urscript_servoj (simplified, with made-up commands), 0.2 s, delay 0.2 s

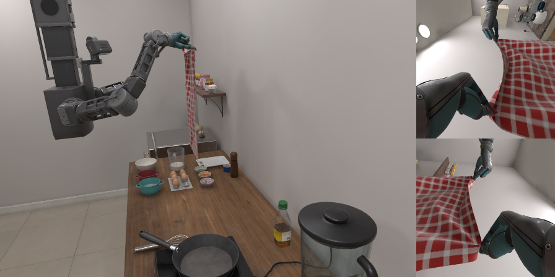R joints 98 38 -46 84 70 -56 -38, 671 -180 828, 91 -1 -42, 22 87 45, 0, tips 15 39 125, 17 52 126, 6 45 63, -10 44 56. L joints 94 25 -29 77 61 -72 -42, 670 172 829, 84 0 -54, -26 87 -42, 0, tips 13 -40 125, 17 -50 125, 7 -45 63, -10 -43 55. Torso joints 477. Base. Camera 395 -1781 827, 20 93 -30, 97 -22 -5
right: servoj([1.7084, 0.6596, -0.8026, 1.4591, 1.2159, -0.9694, -0.6552])
right: rq_move(255)
right: set_thumb([0.015, 0.039, 0.125])
right: set_index([0.017, 0.052, 0.126])
right: set_middle([0.006, 0.045, 0.063])
right: set_ring([-0.010, 0.044, 0.056])
left: servoj([1.6361, 0.4445, -0.5122, 1.3498, 1.0731, -1.2553, -0.7372])
left: rq_move(255)
left: set_thumb([0.013, -0.040, 0.125])
left: set_index([0.017, -0.050, 0.125])
left: set_middle([0.007, -0.045, 0.063])
left: set_ring([-0.010, -0.043, 0.055])
set_torso([0.477])
set_base([0.000, 0.000, 0.0000])

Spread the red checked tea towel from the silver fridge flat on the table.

right: servoj([1.7090, 0.6583, -0.8029, 1.4578, 1.2156, -0.9695, -0.6554])
right: set_thumb([0.020, 0.076, 0.105])
right: set_index([0.025, 0.014, 0.103])
left: servoj([1.6361, 0.4446, -0.5113, 1.3488, 1.0737, -1.2541, -0.7382])
left: set_thumb([0.020, -0.077, 0.105])
left: set_index([0.025, -0.015, 0.103])
set_base([0.002, -0.126, -0.0020])
